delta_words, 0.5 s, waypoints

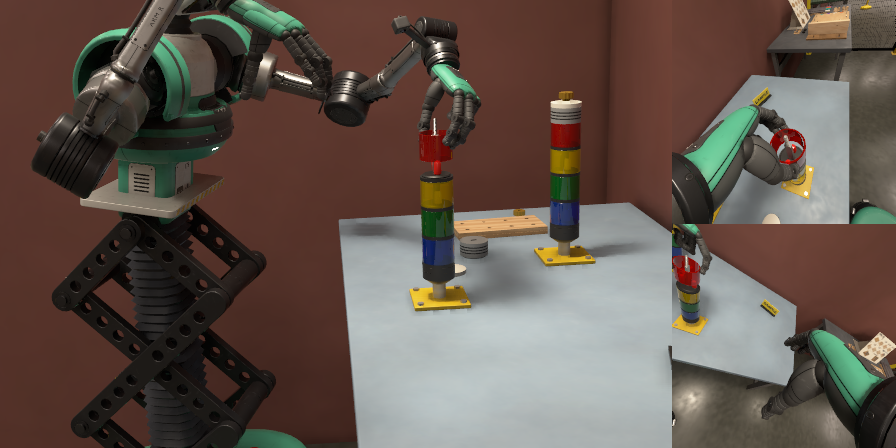R -80 154 1267, 0 100 0, 97 0 -22, 96, tips 15 -12 123, 21 106 124, 4 106 125, -13 107 122, -28 104 102. L 160 281 1531, -36 89 -27, -61 -1 79, 51, tips 15 -12 124, 23 -79 125, 6 -78 125, -10 -43 56, -22 -42 51. Base. Camera 580, -1 27 96, 100 6 0

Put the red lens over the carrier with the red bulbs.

R down 1 away 1 tipaway 0t500500500i500500500r500500500 L down 30 tipaway 0 close 14t501485498i499508499m501509498r500500500l501501501 B500500500
